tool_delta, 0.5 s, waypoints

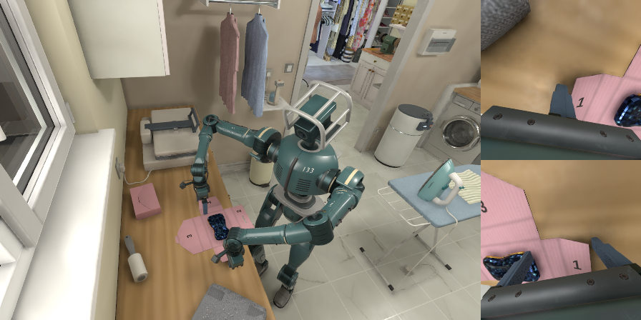R -128 993 868, 8 98 -19, -39 20 90, 110. L 32 1006 560, -3 100 5, -39 -6 92, 0. Base. Camera 1920, 4 62 79, 100 -7 0

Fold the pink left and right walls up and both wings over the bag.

R501484491503500500500 L500514493494500500501 B500500500
